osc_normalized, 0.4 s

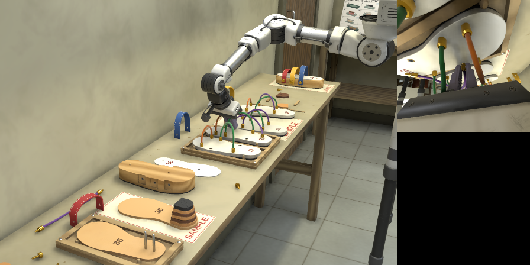R 680 185 51, -11 -55 -82, 98 -20 0, 11. Base. Camera 74 1677 659, 42 -83 -37, -89 -45 0

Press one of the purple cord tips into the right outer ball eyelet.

[0.002, 0.004, -0.043, 0.000, 0.000, 0.000, 1.00, 0.000, 0.000, 0.000]
